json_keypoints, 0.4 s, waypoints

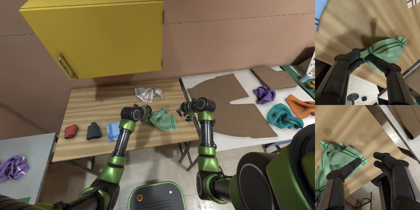R 523 -252 889, 13 -1 -99, -62 -78 -7, 28, tips 0 -23 146, 12 22 147, -12 22 147. L 547 -17 881, 17 -12 -98, 58 -79 19, 0, tips 0 5 143, 12 -6 145, -12 -6 145. Base. Head -9 54. Camera 105 -12 1654, 57 -9 -82, -15 -99 0
{"right": {"points": [507.4, -250.6, 1008.2, 537.8, -233.2, 891.0, 508.3, -270.5, 887.5], "thumb": [0.0, -22.9, 145.8], "index": [11.5, 21.7, 146.9], "middle": [-11.5, 22.0, 146.8]}, "left": {"points": [526.4, -3.0, 998.6, 552.4, -24.8, 883.1, 540.8, -8.9, 879.2], "thumb": [0.0, 5.3, 142.9], "index": [11.5, -5.6, 144.7], "middle": [-11.5, -6.3, 145.0]}, "base": [0.0, 0.0, 0.000], "head": [-0.152, 0.951]}

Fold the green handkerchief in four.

{"right": {"points": [507.2, -213.6, 977.9, 530.0, -197.2, 858.8, 497.0, -231.8, 857.3], "thumb": [0.0, -22.6, 145.8], "index": [11.5, 21.5, 146.9], "middle": [-11.5, 22.1, 146.8]}, "left": {"points": [526.4, -2.8, 998.6, 552.4, -24.6, 883.1, 540.8, -8.7, 879.2], "thumb": [0.0, 0.4, 140.8], "index": [11.5, -1.6, 143.2], "middle": [-11.5, -1.6, 143.0]}, "base": [0.0, -0.1, 0.000], "head": [-0.152, 0.949]}
